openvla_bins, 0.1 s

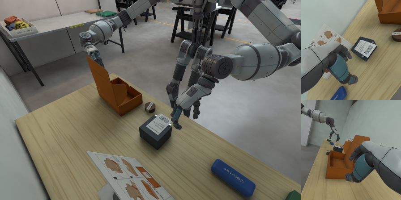R -328 -223 988, 39 89 22, 24 13 -96, 56, tips 21 20 153, 30 96 154, 6 97 155. L 159 86 648, 12 83 54, 90 -32 30, 75, tips 21 -10 153, 30 -106 154, 5 -106 154. Base. Camera 643, -2 -74 -67

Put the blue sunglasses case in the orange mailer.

128 128 128 128 128 128 121 128 128 128 128 128 128 128 128 128 140 138 117 126 123 122 162 128 128 128 128 128 128 128 128 128 128 128 128
